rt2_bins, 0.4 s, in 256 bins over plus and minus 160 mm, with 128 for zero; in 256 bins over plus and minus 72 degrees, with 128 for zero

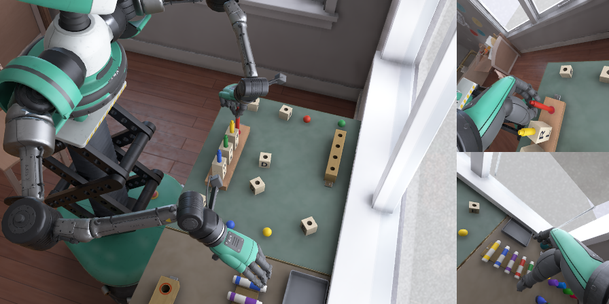R 602 -359 192, 0 0 -100, 100 0 0, 96, tips 15 -12 123, 21 106 124, 4 106 125, -13 107 122, -28 104 102. L 434 161 122, 0 0 -100, 73 -69 0, 4, tips 8 -35 123, 26 -57 126, 6 -51 123, -10 -43 56, -22 -42 51. Base. Camera 708 -805 1157, -19 60 -78, 95 31 1

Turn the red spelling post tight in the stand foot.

0 128 128 128 128 128 128 0 128 128 128 128 128 128 128 128 128 128 128 128 128 128 128 128 128 128 128 128 128 193 132 130 128 126 124 128 128 122 129 128 130 133 128 129 131 128 128 128
